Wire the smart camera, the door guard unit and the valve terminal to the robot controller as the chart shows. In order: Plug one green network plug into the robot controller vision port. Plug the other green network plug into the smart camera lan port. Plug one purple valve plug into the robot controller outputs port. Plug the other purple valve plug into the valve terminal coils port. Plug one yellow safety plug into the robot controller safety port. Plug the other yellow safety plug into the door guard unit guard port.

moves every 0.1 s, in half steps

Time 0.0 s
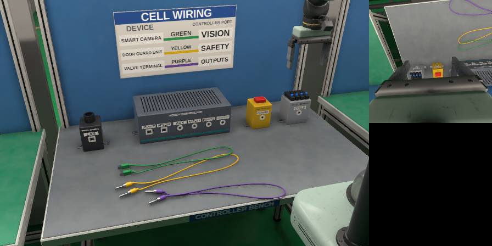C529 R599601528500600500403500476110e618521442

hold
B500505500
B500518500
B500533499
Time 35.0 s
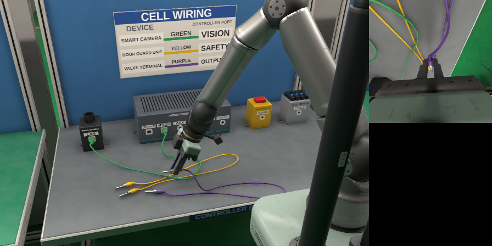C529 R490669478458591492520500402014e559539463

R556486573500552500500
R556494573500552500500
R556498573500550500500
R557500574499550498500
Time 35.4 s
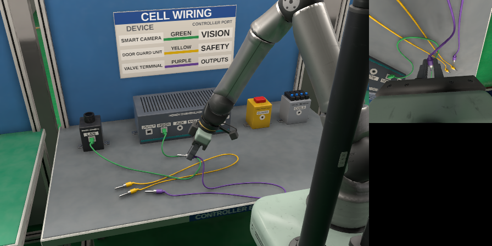C529 R502667495458590508481500402014e568537465

R557500574500552500500
R558498572502552499500
R561498572502552499500
R557498570500552500500
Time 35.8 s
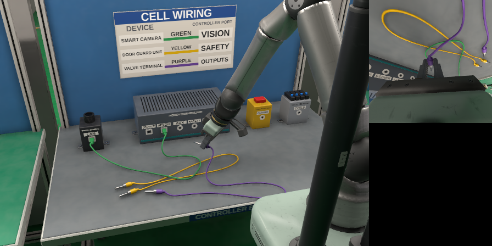C529 R515667511465591524444500417014e571536465

R560500575500552500500
R559498573500550500500
R559500570500550500500
R558500569502550499500e433514477
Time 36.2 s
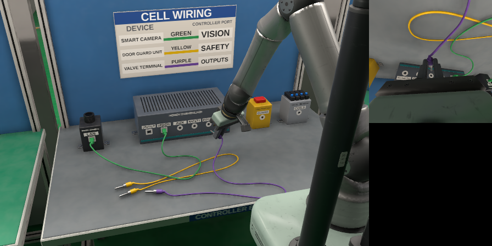C529 R529666527476591535416499445014e565537463

R556502566502548499500e422524480
R542508561502540499500e435532496
R532518556502530499500e452536513
R518528545500518500500
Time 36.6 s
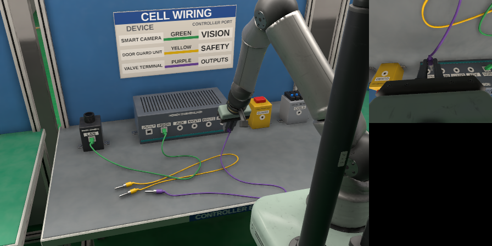C529 R539668541489591541404500473014e551543462

R504530533500508500500
R498524522
R497516513
hold
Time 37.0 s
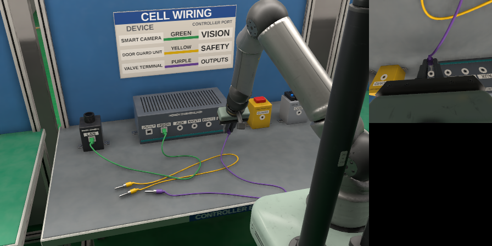C529 R539674546490591541403500477014e549548468

R498502501
hold
R500500500
hold
